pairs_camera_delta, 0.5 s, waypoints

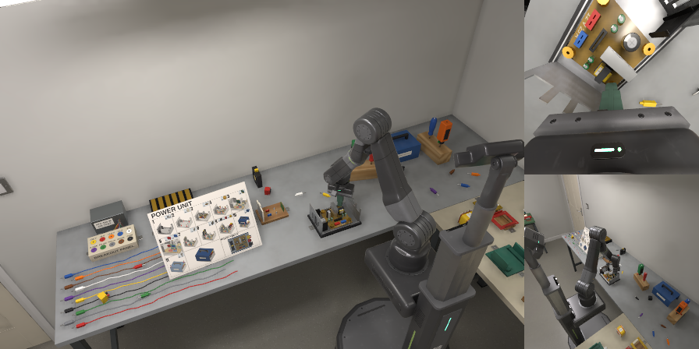R 362 134 1929, 8 74 67, -91 -22 35, 0. Base. Camera 1470, -8 -74 -67

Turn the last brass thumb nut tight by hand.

position x=+0 y=+0 z=+1 rotation rx=-5.2 ry=-49.8 rz=-45.6 | base forward=+0 left=+0 turn_left=+0.0
